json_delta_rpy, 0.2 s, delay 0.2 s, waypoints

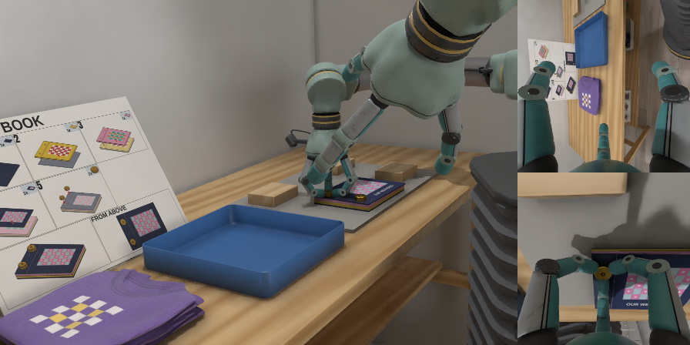R 464 -356 26, 0 0 -100, -86 -51 0, 19, tips 0 -18 131, 14 9 131, -16 8 131. L 405 289 284, 33 -66 -68, -91 -2 -41, 142, tips 0 82 147, 71 -41 147, -71 -41 147. Base. Camera 441 946 411, 13 -96 -24, -99 -12 -5

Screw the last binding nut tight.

{"right": {"position": {"x": 0.1, "y": 1.1, "z": -0.3}, "rotation": {"roll": 0.0, "pitch": 0.1, "yaw": -32.5}, "grip": 0.03, "thumb": {"thumb_x": 0.0, "thumb_y": 13.0, "thumb_z": -9.0}, "index": {"index_x": -18.0, "index_y": -12.0, "index_z": -15.0}, "middle": {"middle_x": 21.0, "middle_y": -10.0, "middle_z": -16.0}}, "left": {"position": {"x": -0.3, "y": 0.2, "z": 0.0}, "rotation": {"roll": -0.1, "pitch": -0.1, "yaw": 0.0}}, "base": {"forward": 0.3, "left": 0.2, "turn_left": 0.0}}
